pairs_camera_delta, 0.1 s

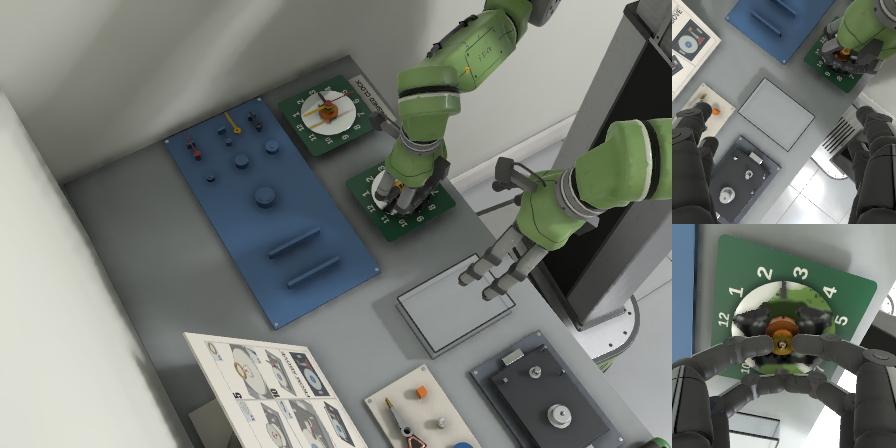R 118 -47 1191, -1 49 87, 66 -65 37, 14, tips 18 -15 131, 18 14 131, -18 6 127, -18 -7 127. L 205 16 957, -40 32 86, 38 -80 47, 126, tips 18 74 147, 18 -74 147, -18 -74 147, -18 74 147. Base. Camera 1054, 1 -49 -87

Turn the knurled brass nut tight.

R: position x=-8 y=+6 z=-2 rotation rx=-0.2 ry=+13.7 rz=+24.4 grip=-13 thumb thumb_x=+0 thumb_y=+7 thumb_z=-3 index index_x=+0 index_y=-11 index_z=-5 middle middle_x=+0 middle_y=-3 middle_z=-1 ring ring_x=+0 ring_y=+3 ring_z=-1 | L: position x=-1 y=+0 z=+0 rotation rx=+0.0 ry=+0.1 rz=+0.0 | base forward=+0 left=+0 turn_left=+0.0
